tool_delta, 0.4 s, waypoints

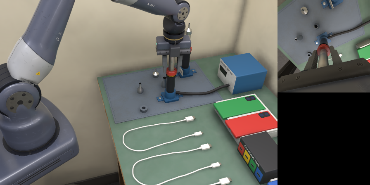R 101 623 844, 0 100 -1, 100 1 6, 37. Base. Camera 760, -2 66 76, 100 2 0

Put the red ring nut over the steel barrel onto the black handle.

R500499502501500597463 B500500500
